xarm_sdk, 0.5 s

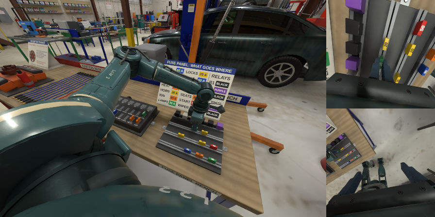R 393 -200 440, 0 0 -100, 0 -100 0, 110. L 470 194 52, 0 0 -100, -95 -31 0, 8. Base. Head 43 40. Camera 92 58 486, 56 52 -64, 68 -73 0
right.set_servo_cartesian([393.0, -200.3, 439.8, -180.0, 0.0, -0.1])
right.set_gripper_position(850)
left.set_servo_cartesian([470.1, 193.6, 51.9, 179.9, 0.2, -71.9])
left.set_gripper_position(60)
base.move(0.0, 0.0, 0.0)
head.move(43.0, 40.0)

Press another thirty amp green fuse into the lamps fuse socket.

right.set_servo_cartesian([393.0, -200.3, 440.1, -180.0, 0.0, -0.1])
left.set_servo_cartesian([456.3, 215.1, 105.1, 180.0, 0.1, -59.6])
left.set_gripper_position(0)
base.move(-0.2, -0.1, 0.0)
head.move(42.9, 39.9)
